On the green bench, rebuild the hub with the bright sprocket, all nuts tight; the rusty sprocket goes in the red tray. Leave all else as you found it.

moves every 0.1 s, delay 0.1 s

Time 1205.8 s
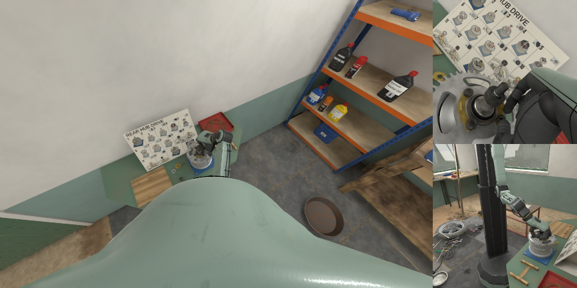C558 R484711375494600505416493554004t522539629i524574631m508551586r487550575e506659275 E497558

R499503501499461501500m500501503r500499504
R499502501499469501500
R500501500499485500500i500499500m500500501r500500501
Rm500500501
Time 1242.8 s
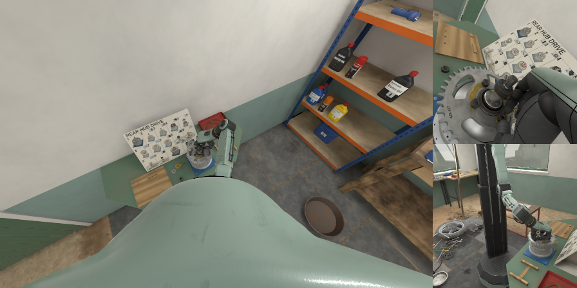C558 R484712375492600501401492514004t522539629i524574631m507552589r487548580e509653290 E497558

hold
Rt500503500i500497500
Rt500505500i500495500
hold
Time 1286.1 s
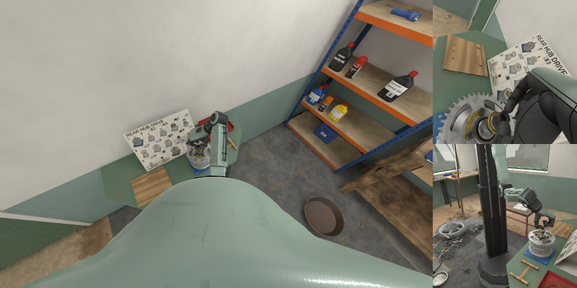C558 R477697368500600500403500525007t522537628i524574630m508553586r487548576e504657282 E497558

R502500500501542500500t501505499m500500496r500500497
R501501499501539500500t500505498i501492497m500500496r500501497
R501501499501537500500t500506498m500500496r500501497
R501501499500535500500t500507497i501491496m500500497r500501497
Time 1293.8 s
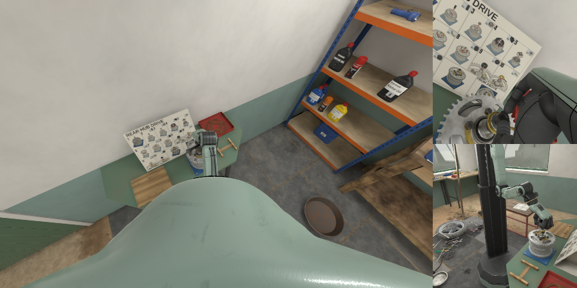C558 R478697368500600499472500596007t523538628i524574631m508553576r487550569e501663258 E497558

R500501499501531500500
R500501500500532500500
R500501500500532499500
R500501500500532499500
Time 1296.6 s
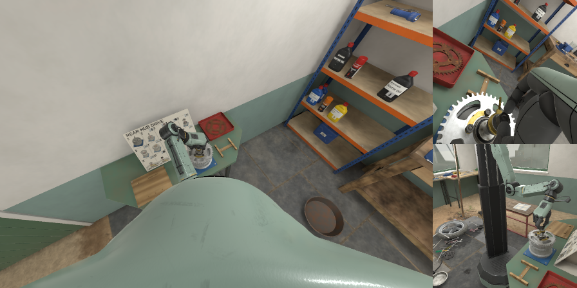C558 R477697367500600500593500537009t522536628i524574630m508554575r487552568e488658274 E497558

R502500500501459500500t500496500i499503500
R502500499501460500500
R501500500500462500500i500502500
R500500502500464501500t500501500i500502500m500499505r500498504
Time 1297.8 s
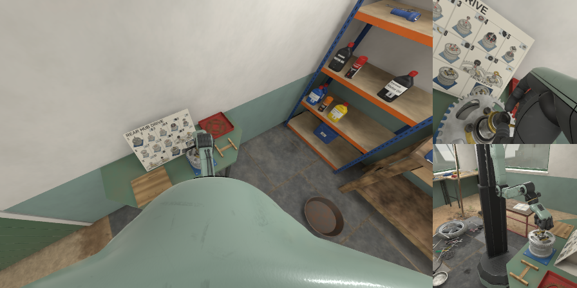C558 R477697368500600500462500592012t523534628i523578631m508552589r487548579e502663260 E497558

R500500501500467500500
R499500501500465501500
R499500501500464501500
R499500500499461500500
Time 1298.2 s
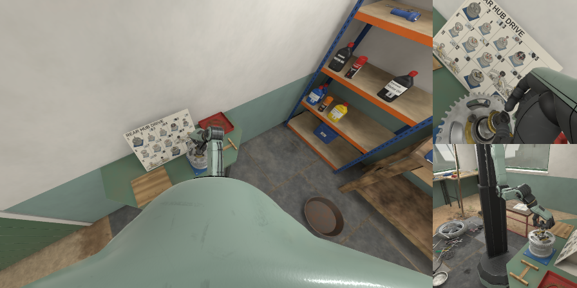C558 R477697368500600501421500561012t523534628i523578631m508552589r487548580e503660272 E497558

R499500500499458499500
R499500500499456500500
R499500500499455500500
R499499500499459500500
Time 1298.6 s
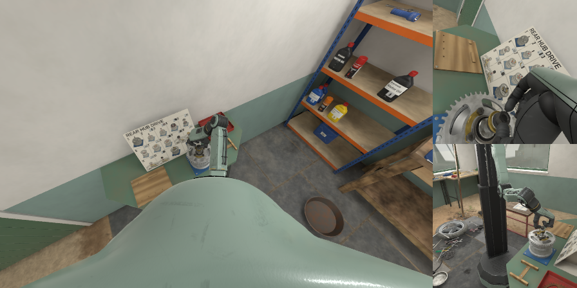C558 R476697368500600501400500501012t523534628i523578631m508552589r487548580e504653290 E497558

R499499499499475500500
hold
hold
hold
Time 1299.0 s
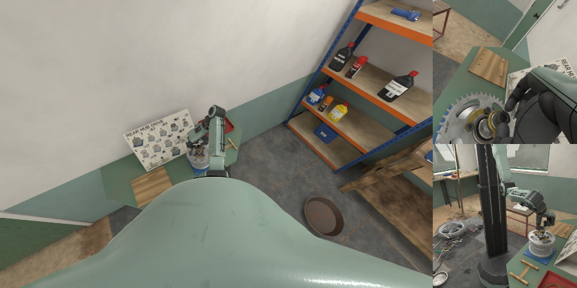C558 R476697368500600500404500471012t523534628i523578631m508552589r487548580e504649296 E497558

hold
hold
Rt499504500i500496500
R500500500500502500500t500505500i501495500
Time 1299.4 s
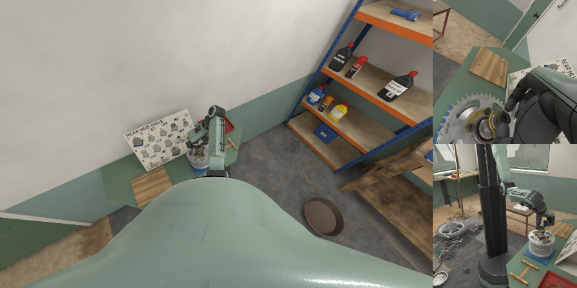C558 R476697368500600500404500471012t523534628i523578631m508552589r487548580e503649296 E497558

R501500500500503500500i501495500
R501500500500503500500t500498500i500495500
R500500500500504500500t500499500i500498499
R500501500500508500500t500502499i500496498m500500497r500500497
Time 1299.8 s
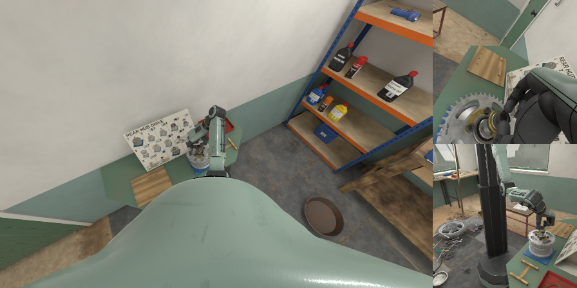C558 R476697368500600500403500475008t522537628i524574631m508552589r487548580e504650295 E497558

R502501501500523500500i501496497m500500496r500500496
R502500501500538499500t501505498i501494497
R502500500500544500500t501505498i501493497m500500496r500500496
R502500499501543500500t501506498m500500496
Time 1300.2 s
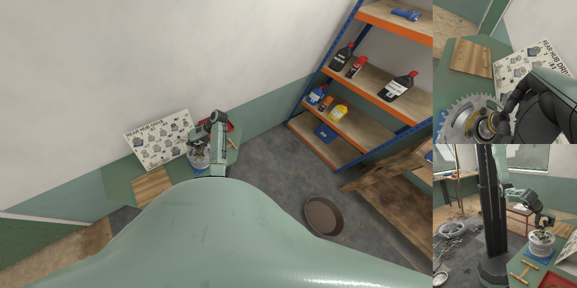C558 R476697368501600500401501516007t522537628i524574631m508552585r487548576e504656282 E497558

R502501499501541500500i502492497m500500496r500500497
R502501499500539500500t501506498i502491496m500500496r500501497
R501501499500537500500t501507498r500501497
R501501499501535500500t500508497i501490495m500501497r500501497
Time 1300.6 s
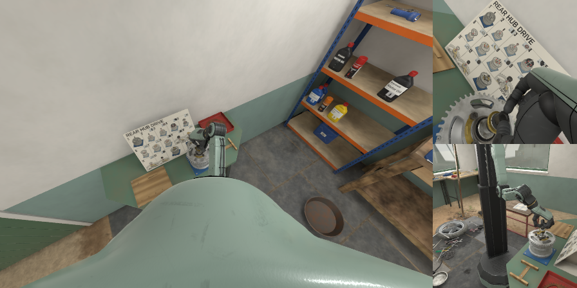C558 R477697368500600499428501570007t523537628i524573631m508553580r487549571e503661267 E497558

R501501498501533500500
R500501499501532500500m500501498r500501498
R500501499500531500500
R500501499500531500500
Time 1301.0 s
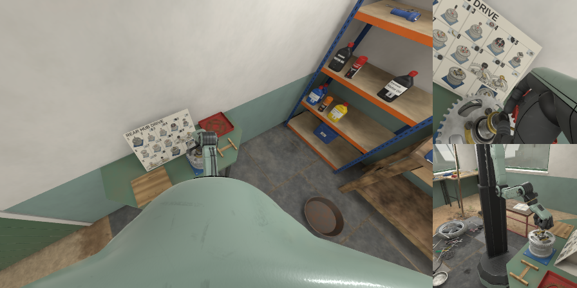C558 R478697368500600500471500596007t522538628i524573631m508554577r487550569e501663258 E497558

R500501499500531499500m500500499r499502499
R500501499500531499500
R500501499500532499500
R500501499500532500500
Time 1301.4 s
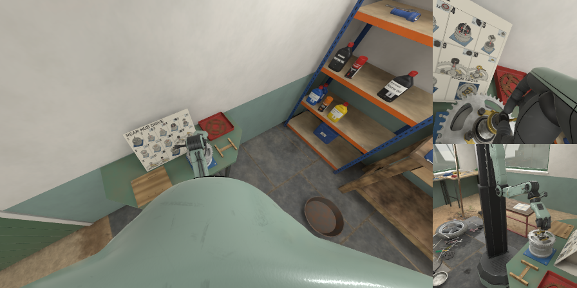C558 R478697367500600500518500598007t522537628i524573631m508554576r486552567e499663258 E497558

R500501500500533500500
R499501500500535499500
R499501500500537499500
R499501500499540500500
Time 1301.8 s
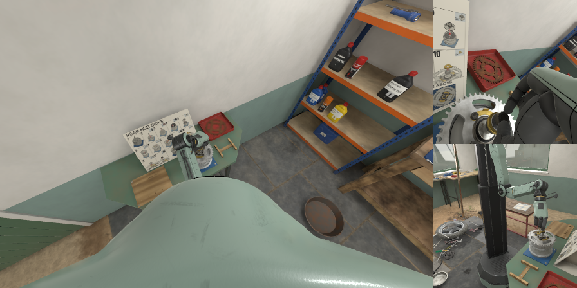C558 R478697367500600501565500576007t522537628i524573631m508554576r486552567e493661266 E497558

R499501500499542500500
R499501501499538499500
R500501501499521499500
R500501501499506500500
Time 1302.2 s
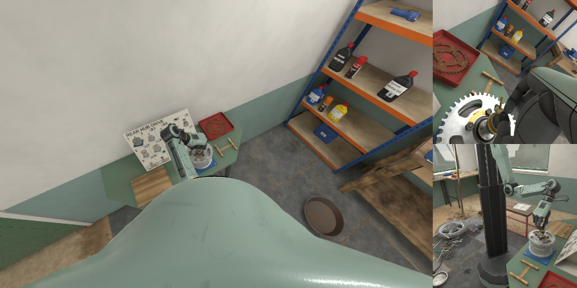C558 R478697367500600501596500529007t521537628i524573631m508554576r486552567e486657278 E497558

hold
hold
R500501501499499500500t501506498i501494497
R500501501499498500500t500501499i500499499
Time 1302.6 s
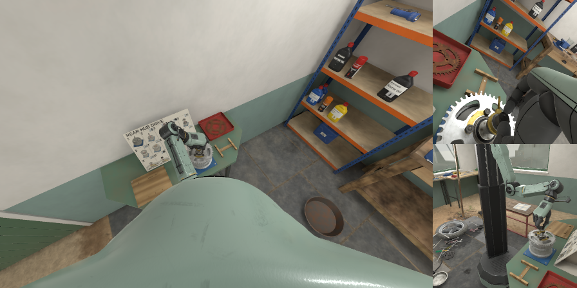C558 R477697367500600500596500528007t522537628i524573631m508554576r486552567e486657278 E497558

R500501501500497500500t500499500i500501500
R501501501500494500500
R501501501500480500500t500498500i500502500
R501501501499465500500t500498500
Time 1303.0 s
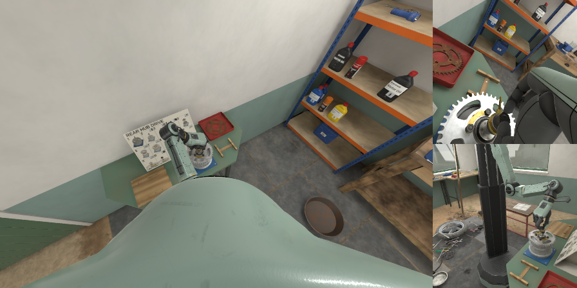C558 R477697367500600500593500536009t521536628i524574631m508554576r486552567e488658274 E497558

R502501500500460500500t500496500i499503500
R502500500501460500500
R501500501501462500500t500497500
R500500501500464501500t500500501i500502500m500499503r500499503
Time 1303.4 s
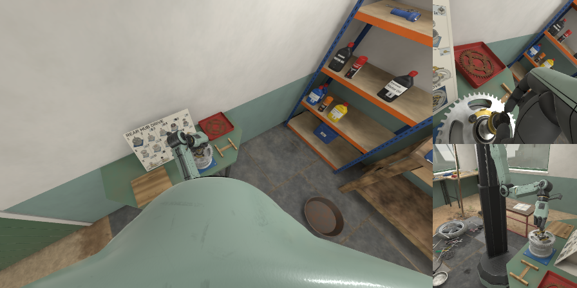C558 R478697367501600499557500582014t522532628i523577631m508554576r486552567e496662262 E497558

R500500501500467501500t501502501m500500507r500499506
R500500501501468501500m500500507r500499506
R500500501501468501500m500500507r501499506
R500499501501469500500m499499506r501498505
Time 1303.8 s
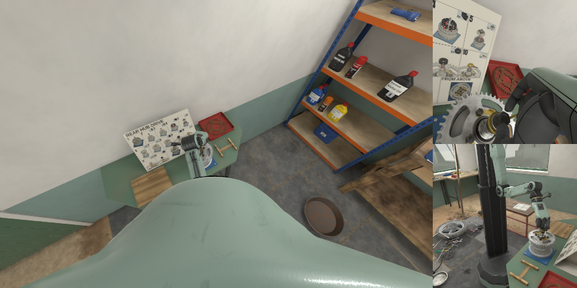C558 R478698367500600499510501600014t522533629i523578631m508553583r486551573e500663257 E497558

R500499501500469500500m499499505r500498505
R499500501500469501500m500500503
R499500501500469501500
R500500501500469501500m500500501r500500501
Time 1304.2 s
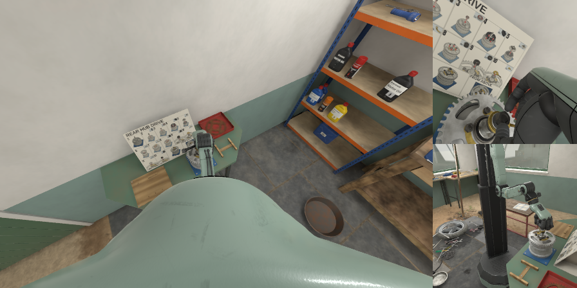C558 R477697368501600500463500593013t522534629i523579631m508552589r486549579e502663260 E497558

R500500501500468500500
R500500501500465500500
R499500501499463500500
R499500501499461500500
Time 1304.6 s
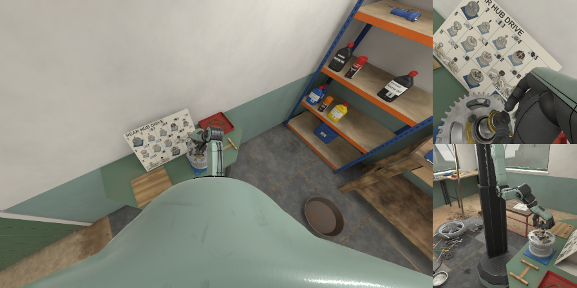C558 R477697368501600501422500562013t522534629i523579631m508552589r486549580e503660272 E497558

R499500500499459500500
R499500500499457500500
R499500499499455500500
R499499499499457500500
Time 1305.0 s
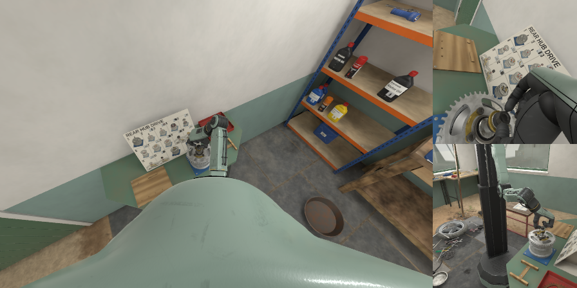C558 R476697368500600501400500503013t522534629i523579631m508552589r486549580e504653290 E497558

R499499500499473500500
hold
hold
hold
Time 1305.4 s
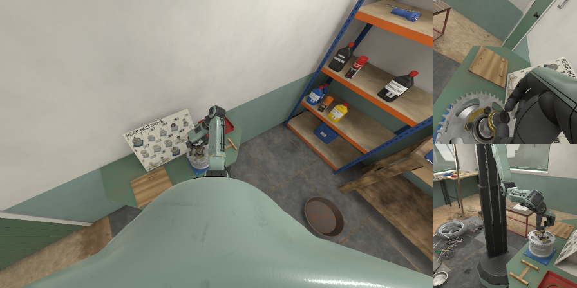C558 R476697368500600501404500471013t522534629i523579631m508552589r486549580e504649296 E497558

hold
hold
Rt500503500i501496500
R500500500500502500500t500505500i501494500
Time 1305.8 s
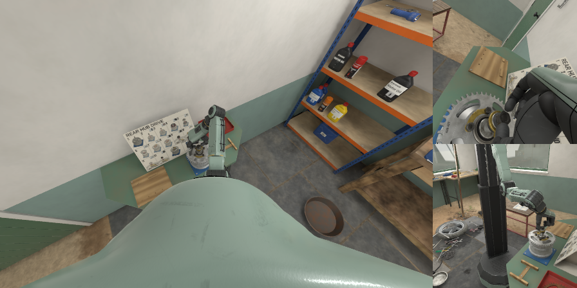C558 R476697368500600500404500471013t522534629i523579631m508552589r486549580e503649296 E497558

R500500499500503500500
R500500499500503500500i500499500
R501500500500504500500t500499499i500498499
R501500500500508500500t501502497i501494497m500500497r500500497
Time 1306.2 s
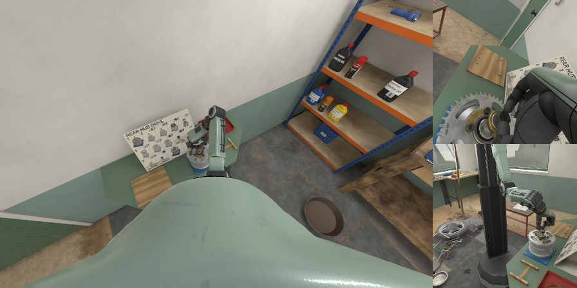C558 R476697368500600500403500475007t522537629i524575631m508552589r486549580e504650295 E497558

R501501500500523500500t501506496i501491495m500500496r500500496
R502500501500538500500
R502500500500543500500t500508498i501490496m500500496r500500497
R502500499500543500500t500507498m500500496r500500497
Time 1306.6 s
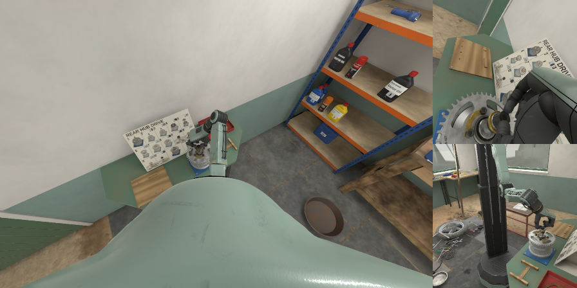C558 R477697368500600500401500516006t523538627i524574631m508552586r486549576e504656282 E497558

R502500499501541500500m500500496r500500497
R501501499501539500500i502490495m500500496r500501497
R501501499500537500500m500500496r500501497
R501501499500535500500
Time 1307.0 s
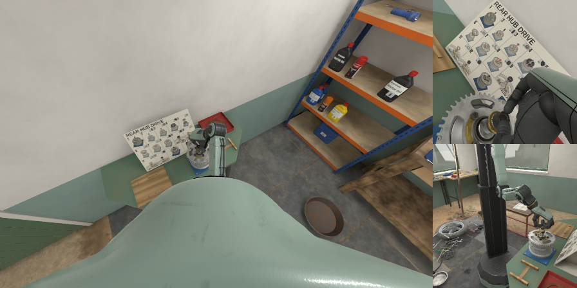C558 R477697368500600500428500570006t523538628i524574631m508552580r486549572e503661266 E497558

R501501499501533500500m500501497r500501497
R501501499501532499500
R501501499500531499500
R501501499500531500500m500501499r500501498
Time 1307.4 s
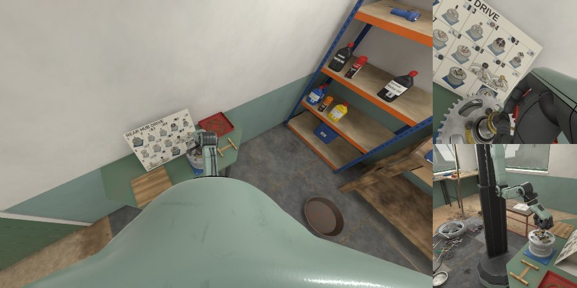C558 R478697368500600500471501596007t523538628i524573631m508553577r486551569e501663258 E497558

R500501499501532500500
R500501499501532499500
R500501500500532499500
R500501500500532500500
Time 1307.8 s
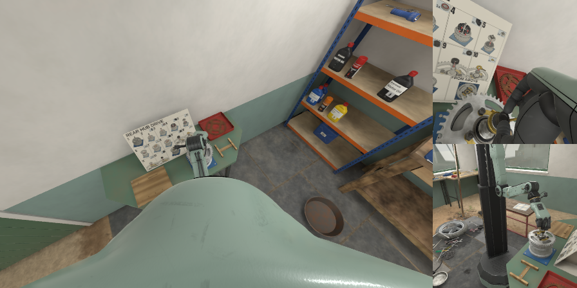C558 R478697368500600500519500598007t523538628i524573631m508554576r486551567e499663258 E497558

R500501500500532500500
R500501500500535500500
R500501500499538499500
R499501500499540499500
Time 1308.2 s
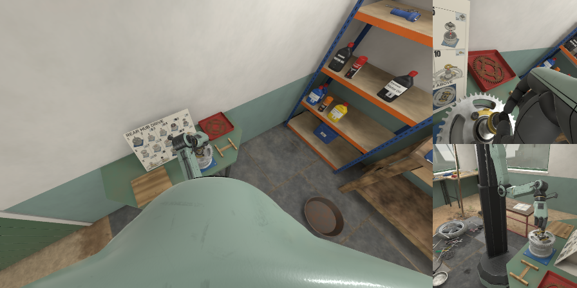C558 R478697367499600501565500576007t523537628i524573631m508554576r486551567e493661266 E497558

R499501500499542500500
R499501500499537500500
R500501501499521499500
hold
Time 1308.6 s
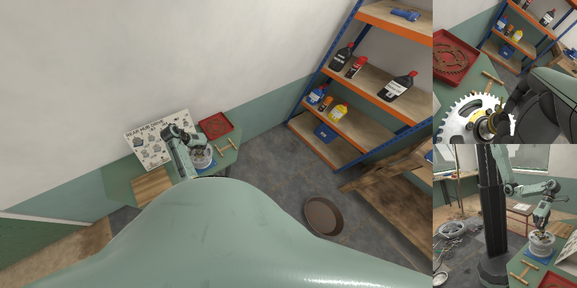C558 R477697366500600501595500530007t522537628i524573631m508554576r486551567e486657278 E497558

R500501501499501500500
hold
hold
R500501501500499500500t500505499i501494497
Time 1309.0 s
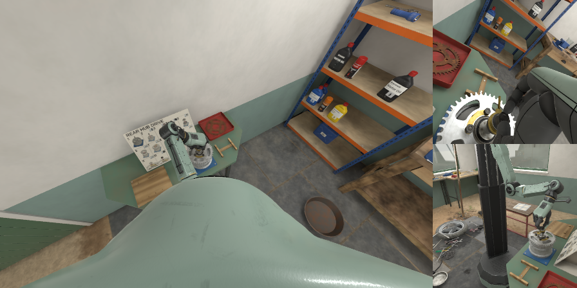C558 R477697367500600500596500527007t522537628i524573631m508554576r486551567e486657278 E497558

R500501501500498500500t500501500i500498499
R501501501499497500500t500499500i500501500
R501501501499493500500
R501502501500479500500t501499500i500502500
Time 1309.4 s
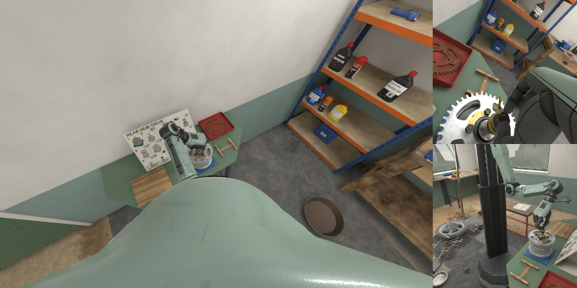C558 R477697367500600500595500531008t522536628i524573631m508554576r486551567e487657277 E497558

R501501501500465500500t501498500i500502500
R502500500500460500500t500496500i499503500
R502500500500461500500t499496500
R501500501501462501500i500502500
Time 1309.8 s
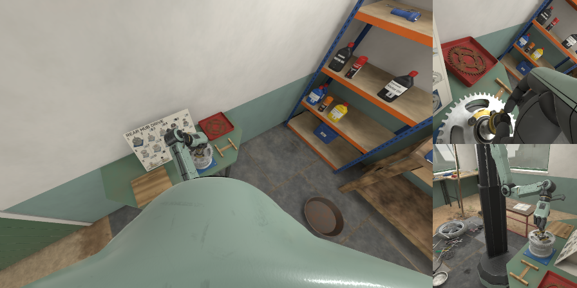C558 R478698367500600499568500573013t523533628i523576631m508554576r486551567e494661265 E497558

R500500501501464501500t499500500i500502500m500499503r500499503
R500500501501467500500t500502500m500498508r500497507
R500499501501468500500i500501499m500498509r501497508
R500499501501468501500t501502500m500499508r500498507
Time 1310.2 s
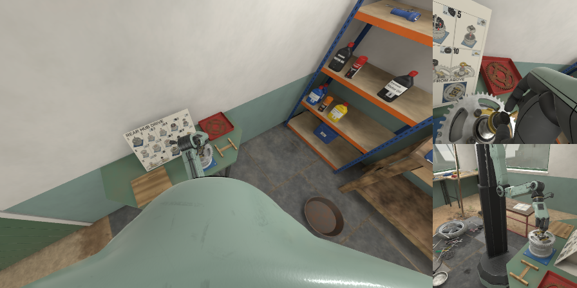C558 R478698367501600499522500598014t522533628i523578631m508552581r486549572e499663257 E497558

R500500501500469501500m500500506r500500506
R500500501500469501500
R499500501500469501500m500501502
R499500501500469501500
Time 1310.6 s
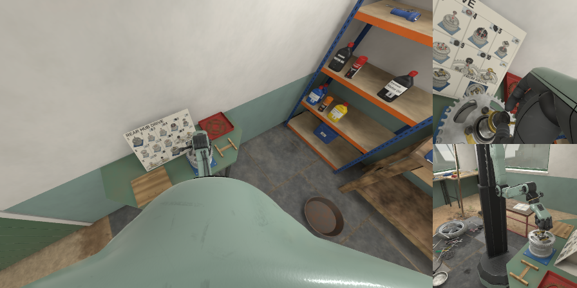C558 R478698368500600500474500597012t523534628i523579630m508552589r486548579e501663258 E497558

R500499501500469500500
R500499501500468500500
R499500501500465501500
R499501501499463500500
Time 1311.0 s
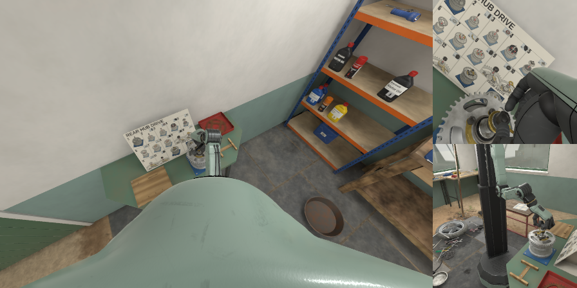C558 R477697368501600500432500573012t523534628i523579630m508553589r486548579e503661268 E497558

R499500501499461500500
R499500500499459500500
R499500500499457500500
R499499500499455500500
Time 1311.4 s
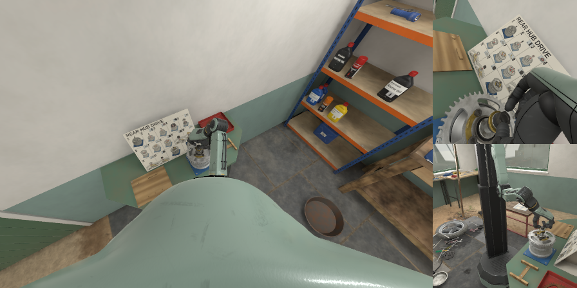C558 R477698368501600501402500520012t523534628i523579630m508553589r486549579e504655285 E497558

R499499500499457500500
R499499499499473500500
hold
R500500499
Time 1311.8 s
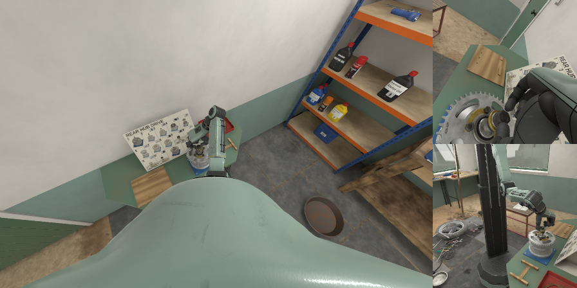C558 R476698368500600500404500471012t523534628i523579630m508553589r486549579e504649296 E497558

hold
Rt500501500i500499500
Rt499504500i500495500
R500500500500502500500
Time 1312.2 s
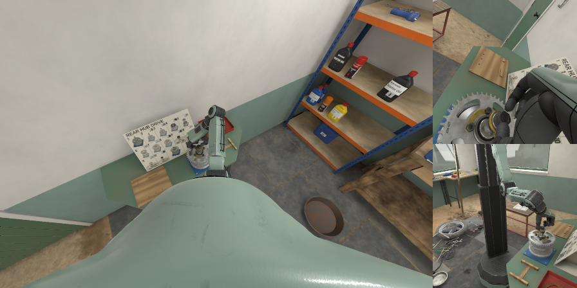C558 R476697368500600500404500471012t523535628i523578630m508553589r486549579e503649297 E497558

R500500500t500504500i501495500
R500500500500503500500i500499500
R500500500500505500500t501500499i501497499
R500500500500509500500t501503498i501494497m500500496r500500497
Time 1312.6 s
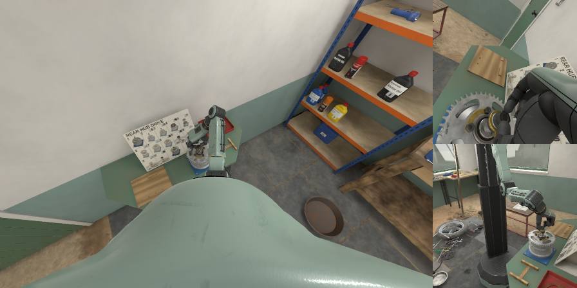C558 R476697368500600500403500475007t522538629i524575631m508553589r486549579e504650295 E497558

R501501500500523500500t501502499i501496498
R502501500500537500500t501504499i501494498m500500496r500500496
R502501499500543500500t500505499m500500496r500500497
R502501499500543500500i500493497m500500496r500500497
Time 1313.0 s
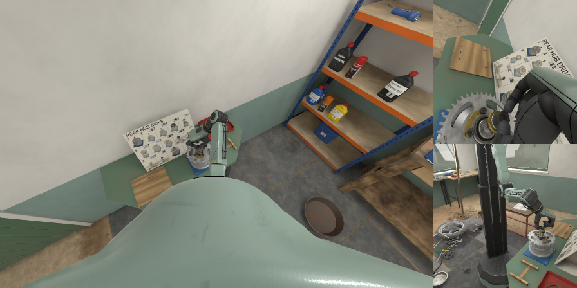C558 R477697368500600500401500516007t522538628i524574631m508553585r486549575e504656282 E497558

R502501499501541500500t501506498i501492497m500500496r500501497
R501501499501539500500t501507497m500500496r500501497
R501501499500537500500i502491496r500501497
R501501499500534500500t501508497m500501497r500501497
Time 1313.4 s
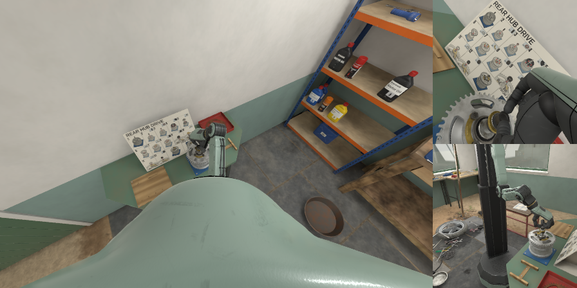C558 R477697368500600500428500570007t522538628i524574631m508553579r486550572e503661266 E497558

R501501499501533499500
R500501499501532499500i501491495m500501498r500501498
R500501499500531500500
R500502499500531500500
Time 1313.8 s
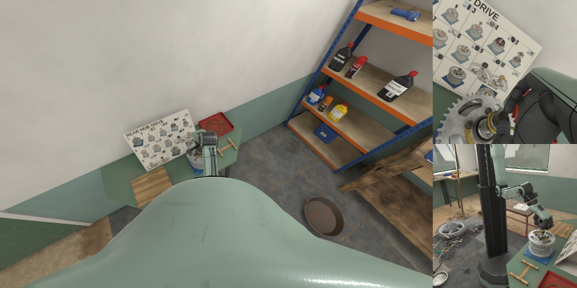C558 R478697368500600500471500596007t523538628i524574631m508554577r486551569e501663258 E497558

R500501499500532499500
R500501499500532499500
R500501500500532499500
R500501500500532500500
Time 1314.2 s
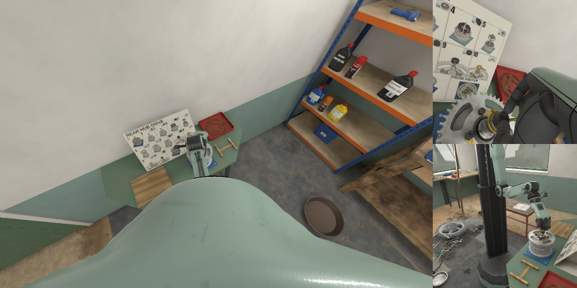C558 R478697367500600500518500598007t523538628i524573631m508554576r486551568e499663258 E497558

R500501500500533500500
R499502500500535499500
R499502500500537499500
R499501500499540499500
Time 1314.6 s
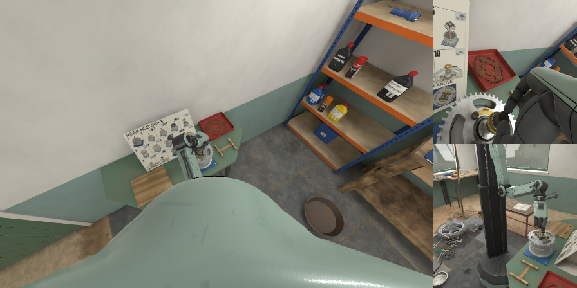C558 R478697367499600501565500576007t523538628i524573631m508554576r486551568e493661266 E497558

R499501501499542499500
R499501501499538499500
R500501501499522500500
hold
